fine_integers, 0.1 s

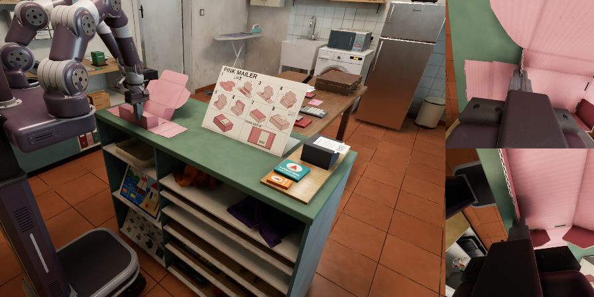R 393 -43 51, -2 -1 -100, 100 1 -2, 3. L 507 115 58, 25 0 -97, 0 -100 0, 4. Base. Camera -267 -1028 551, 69 52 -50, 62 -78 4
39291,-4269,5143,-22046,-22217,324,252,50661,11451,5797,31159,-42,3895,437,0,0,0

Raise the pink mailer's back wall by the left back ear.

39645,-4127,5176,-22326,-22095,115,0,48941,11314,4064,31266,-175,2835,520,12,-6,-1
